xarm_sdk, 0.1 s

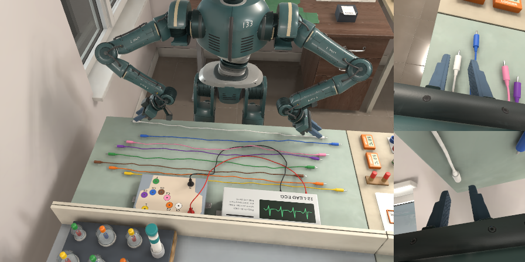R 246 -404 45, -1 -76 -65, 100 -1 1, 31. L 268 394 39, 2 77 -64, 100 -3 -1, 31. Base. Camera 1301 48 1145, -66 -12 -74, -13 99 -4
right.set_servo_cartesian([246.2, -404.2, 44.5, 179.5, 49.3, 88.8])
right.set_gripper_position(237)
left.set_servo_cartesian([267.7, 394.1, 39.5, -179.2, -50.4, 87.4])
left.set_gripper_position(237)
base.move(0.0, 0.0, 0.0)

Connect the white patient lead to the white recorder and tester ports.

right.set_servo_cartesian([245.6, -404.1, 40.2, 180.2, 49.7, 89.5])
left.set_servo_cartesian([267.0, 394.3, 38.0, -179.4, -50.6, 88.4])
